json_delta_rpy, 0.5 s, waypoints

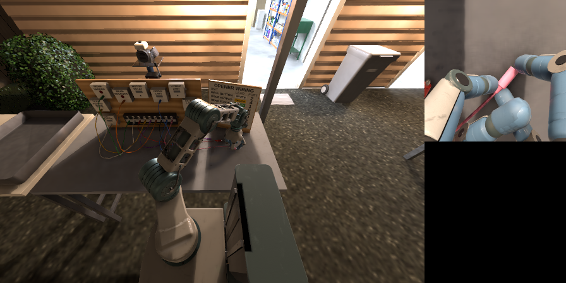R -183 -504 22, 5 0 -100, 10 100 1, 2, tips 0 -8 156, 44 0 157, 0 13 156, 24 0 99. Base. Head -90 48. Camera -60 84 727, 0 -67 -74, -100 0 0

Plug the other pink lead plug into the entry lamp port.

{"arm": {"position": {"x": 0.0, "y": 0.5, "z": 26.4}, "grip": 0.00, "thumb": {"thumb_x": 0.0, "thumb_y": 6.0, "thumb_z": -3.0}, "index": {"index_x": -0.2, "index_y": 0.0, "index_z": -0.1}, "middle": {"middle_x": 0.0, "middle_y": -6.7, "middle_z": -3.0}, "ring": {"ring_x": -0.3, "ring_y": 0.0, "ring_z": 0.1}}, "base": {"forward": -0.1, "left": 0.0, "turn_left": 0.0}, "head": {"pan": 0.1, "tilt": 0.0}}
